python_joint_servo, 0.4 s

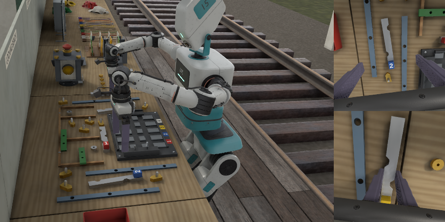R joints 104 79 -110 99 -88 84 -156, 415 -458 25, 0 0 -100, -7 -100 0, 28. L joints 115 54 -100 77 102 -103 28, 508 381 201, 0 0 -100, 8 -100 0, 128. Torso joints 282. Base. Camera 729 1620 953, -27 -85 -44, -96 27 7
right.servo_j([1.811, 1.377, -1.913, 1.735, -1.539, 1.458, -2.725])
right.gripper.move(0.028)
left.servo_j([2.003, 0.935, -1.741, 1.339, 1.779, -1.806, 0.486])
left.gripper.move(0.128)
torso.move(0.282)
base.move(0.000, 0.000, 0.000)

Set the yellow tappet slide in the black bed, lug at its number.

right.servo_j([1.912, 1.338, -1.789, 1.846, -1.468, 1.655, -2.579])
right.gripper.move(0.000)
left.servo_j([1.906, 0.988, -1.746, 1.422, 1.738, -1.698, 0.509])
left.gripper.move(0.056)
